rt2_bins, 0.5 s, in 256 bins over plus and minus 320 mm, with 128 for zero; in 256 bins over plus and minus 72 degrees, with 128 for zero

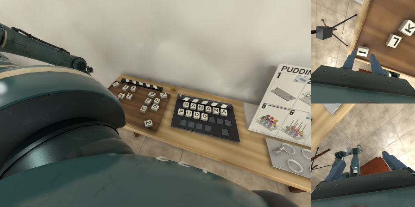R 307 -300 246, 0 1 -100, 0 -100 -1, 110. L 172 592 52, -2 -1 -100, 54 -84 0, 42. Base. Head 45 47. Camera 86 56 508, 48 48 -74, 70 -71 0

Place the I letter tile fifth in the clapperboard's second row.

0 128 128 128 128 128 128 0 128 128 125 128 128 128 157 128 128 128 128 128
